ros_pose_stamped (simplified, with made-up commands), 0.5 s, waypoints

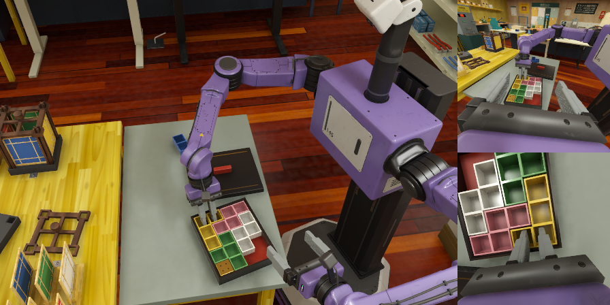R 555 -35 34, 1 34 -94, 100 -3 0, 22. L 472 262 254, 7 -98 -19, -99 -4 -12, 94. Base. Camera 818 673 1090, -30 -63 -72, -90 43 0
right_pose: {position: {x: 0.5551, y: -0.0355, z: 0.0341}, orientation: {x: -0.706, y: -0.687, z: -0.125, w: 0.120}}
right_gripper: {position: 0.0221}
left_pose: {position: {x: 0.4715, y: 0.2623, z: 0.2537}, orientation: {x: 0.530, y: -0.561, z: 0.490, w: 0.405}}
left_gripper: {position: 0.0940}
base: {forward: 0.0000, left: 0.0000, turn_left: 0.000}

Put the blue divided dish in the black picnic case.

right_pose: {position: {x: 0.5515, y: -0.0602, z: 0.0764}, orientation: {x: -0.743, y: -0.646, z: -0.132, w: 0.113}}
left_pose: {position: {x: 0.4714, y: 0.2621, z: 0.2538}, orientation: {x: 0.530, y: -0.561, z: 0.490, w: 0.405}}
base: {forward: -0.0001, left: 0.0000, turn_left: 0.000}
